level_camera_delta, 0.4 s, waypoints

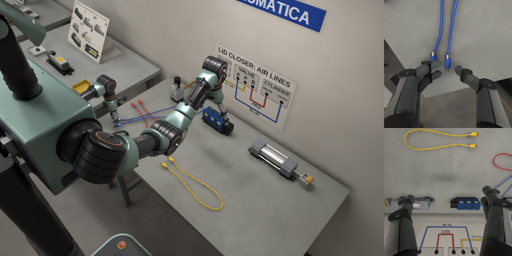R 77 872 897, 0 100 0, -75 0 67, 126, tips 0 -75 146, 12 74 147, -12 74 147. L -411 1116 1119, 0 100 0, 40 0 -92, 25, tips 0 22 146, 12 -20 146, -12 -20 146. Base. Camera 1173, -1 73 68, 100 1 0

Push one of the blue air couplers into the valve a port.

R500500500500500500500 L498527499500500500500t500500500i500500501m500500501
